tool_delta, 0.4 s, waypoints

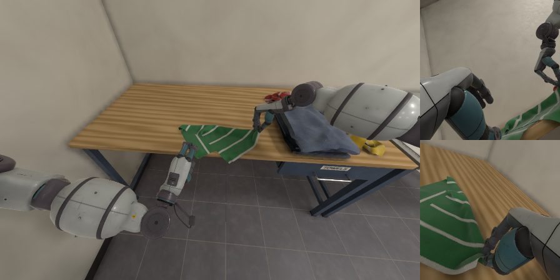R 245 459 546, -11 99 -8, -57 0 82, 0, tips 21 47 153, 32 64 155, 5 58 153. L -71 454 357, 24 42 88, -11 91 -40, 52, tips 21 -22 153, 30 -94 154, 6 -94 154. Base. Head 5 45. Camera 1326, 0 71 71, 100 0 0

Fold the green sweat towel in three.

R500500500500500500501t504531487i496480491m502492496 L558535520519490497500t500500500i500500500 B500500500
